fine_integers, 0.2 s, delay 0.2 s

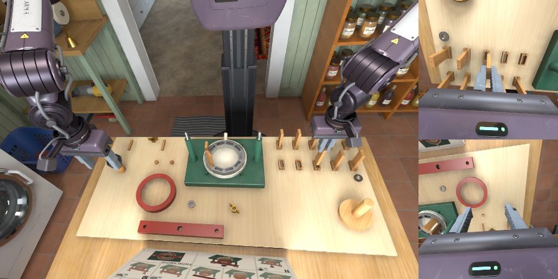R 546 -358 244, 0 0 -100, -4 -100 0, 65. L 414 255 127, 0 0 -100, 0 -100 0, 8. Base. Camera 832 -1 728, -60 -13 -79, -7 99 -11
54572,-35838,24407,31398,-615,-10,6501,41358,25541,12741,31390,-42,76,801,0,0,0

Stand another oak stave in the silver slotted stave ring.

54603,-35882,24381,31405,-614,-7,6501,44260,17409,19472,31010,4969,42,0,-3,-9,1
